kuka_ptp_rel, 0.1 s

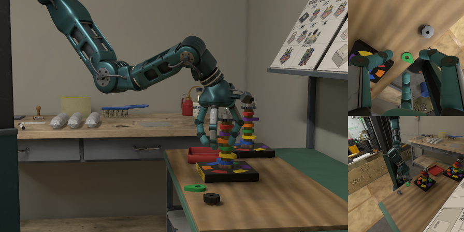R joints 62 35 78 30 -84 135, 387 -440 1035, 0 -1 -100, -98 22 -1, 61, tips 0 -39 153, 33 19 153, -34 19 153. Torso joints 823. Base. Camera -276 -1417 1250, 48 87 -13, 88 -48 0

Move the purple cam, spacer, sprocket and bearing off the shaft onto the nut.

PTP_REL {A1 -2.10, A2 0.68, A3 2.18, A4 1.66, A5 -4.00, A6 -1.20}
GRIP(66.1)
